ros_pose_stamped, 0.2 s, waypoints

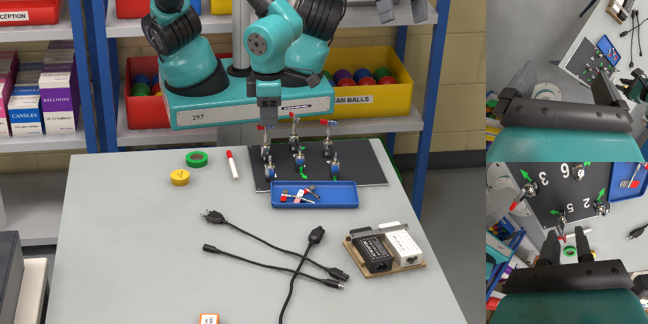R 586 -65 124, 3 2 -100, 98 -19 2, 28. L 496 273 298, 59 3 -81, 33 -92 21, 94. Camera 2133 -446 1006, -83 17 -53, 21 98 0
right_pose: {position: {x: 0.5863, y: -0.0652, z: 0.1240}, orientation: {x: -0.772, y: -0.635, z: -0.018, w: 0.001}}
right_gripper: {position: 0.0278}
left_pose: {position: {x: 0.4959, y: 0.2729, z: 0.2977}, orientation: {x: 0.930, y: 0.193, z: 0.308, w: 0.047}}
left_gripper: {position: 0.0940}

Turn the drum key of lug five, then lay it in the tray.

right_pose: {position: {x: 0.5753, y: -0.0692, z: 0.1050}, orientation: {x: -0.717, y: -0.697, z: 0.000, w: -0.002}}
left_pose: {position: {x: 0.4960, y: 0.2729, z: 0.2977}, orientation: {x: 0.930, y: 0.193, z: 0.308, w: 0.047}}
